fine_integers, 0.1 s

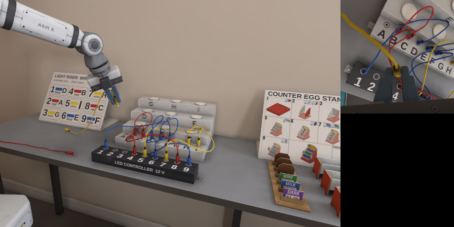R 405 390 233, 26 38 -89, 92 17 34, 12. Base. Camera 584 -418 427, 4 96 -29, 100 -3 3
40544,39011,23296,-18706,-23782,-7341,1169,0,0,0

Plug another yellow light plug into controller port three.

41961,36121,22850,-19889,-20874,-7730,0,0,4,-1
